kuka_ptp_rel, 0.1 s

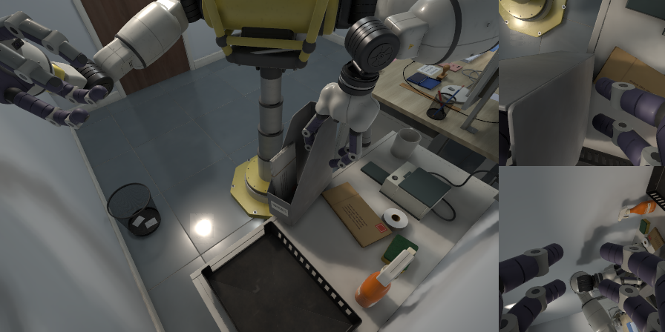R joints 71 27 -23 74 -66 82 -32, 835 -167 558, 6 99 -16, -19 -14 -97, 50, tips 29 -38 234, 29 38 235, -29 38 235, -29 -37 235. L joints 120 53 -111 123 110 -79 -47, 536 300 194, -2 -8 -100, 38 92 -8, 34, tips 30 31 234, 29 -29 234, -29 -29 234, -29 29 234. Torso joints 604. Camera 1134 241 796, -61 -21 -76, -26 96 -6

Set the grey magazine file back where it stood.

R: PTP_REL {A1 0.03, A2 -0.03, A3 -0.03, A4 0.04, A5 -0.03, A6 -0.03, A7 0.05}
R: GRIP(49.9)
L: PTP_REL {A1 -0.24, A2 0.48, A3 0.23, A4 -0.16, A5 0.55, A6 0.21, A7 -0.88}
L: GRIP(31.4)
L: SET_thumb({thumb_x 0.0, thumb_y -2.1, thumb_z -0.5})
L: SET_index({index_x 0.0, index_y 3.2, index_z -1.1})
L: SET_middle({middle_x 0.0, middle_y 4.5, middle_z -1.2})
L: SET_ring({ring_x 0.0, ring_y -2.9, ring_z -1.0})
